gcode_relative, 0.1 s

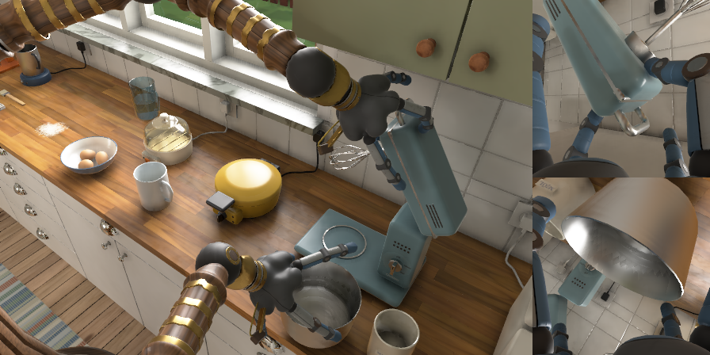R 804 -89 1026, 68 18 -71, -26 97 0, 195, tips 0 -110 179, 146 0 157, 0 109 179, -146 0 157. L 1011 61 1343, 77 19 -61, -59 58 -56, 76, tips 0 53 181, 116 0 177, 2 -43 177, -116 0 177. Camera 631 -634 1850, 10 75 -65, 99 -14 0

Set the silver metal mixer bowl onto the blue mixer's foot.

T1 G91 G1 X5.3 Y1.2 Z-5.6
T2 G91 G1 X0.0 Y0.0 Z0.0 A0.0 B0.0 C0.0 S61.6
